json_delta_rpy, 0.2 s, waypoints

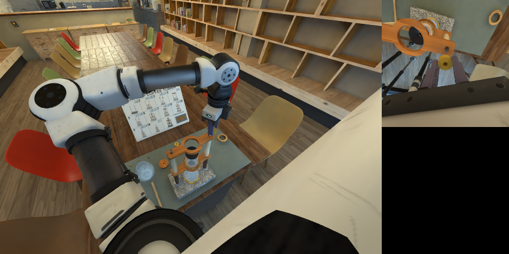R 485 -295 1098, 0 0 -100, 43 -90 0, 27. Base. Head -32 46. Camera 238 -43 1465, 59 -37 -72, -53 -85 0

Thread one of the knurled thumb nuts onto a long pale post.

{"arm": {"position": {"x": 9.5, "y": -0.2, "z": -5.4}, "grip": 0.00}, "base": {"forward": -0.1, "left": -0.1, "turn_left": 0.0}}
